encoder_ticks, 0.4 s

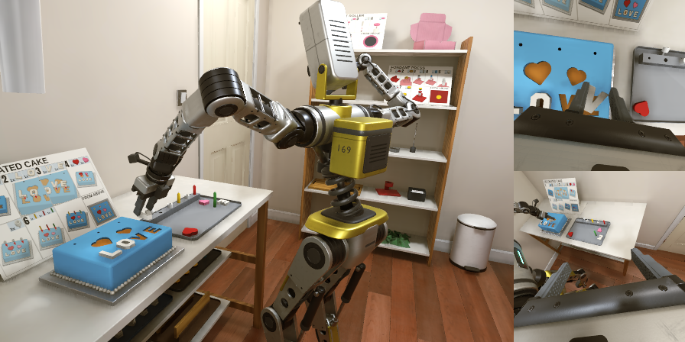R joints 96 93 -45 117 -43 85 -13, 303 -279 486, 40 67 -62, 83 -55 -5, 110. L joints 38 119 -72 120 -105 29 39, 305 531 145, 45 15 -88, 32 -95 1, 37. Torso joints 421. Base. Camera -621 931 527, 71 -65 -26, -67 -74 4
3141,3109,1536,3378,1560,3019,1899,110,2486,3397,1225,3414,853,2374,2490,37,421,0,0,2048

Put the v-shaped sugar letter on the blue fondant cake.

3141,3109,1536,3378,1560,3019,1899,110,2529,3418,1140,3407,705,2425,2789,0,421,0,0,2048
